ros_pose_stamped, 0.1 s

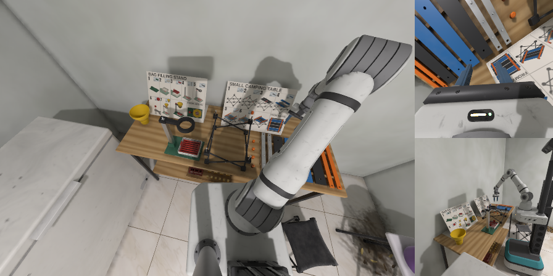R 501 -325 170, -3 8 -100, 68 73 4, 54. Base. Camera -5 150 790, 55 1 -83, 1 -100 0
pose: {position: {x: 0.5006, y: -0.3250, z: 0.1702}, orientation: {x: -0.364, y: -0.930, z: -0.034, w: 0.031}}
gripper: {position: 0.0541}
base: {forward: 0.0000, left: 0.0000, turn_left: 0.000}

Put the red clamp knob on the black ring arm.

pose: {position: {x: 0.5067, y: -0.3813, z: 0.1533}, orientation: {x: -0.324, y: -0.946, z: -0.023, w: 0.019}}
base: {forward: 0.0001, left: 0.0000, turn_left: 0.000}
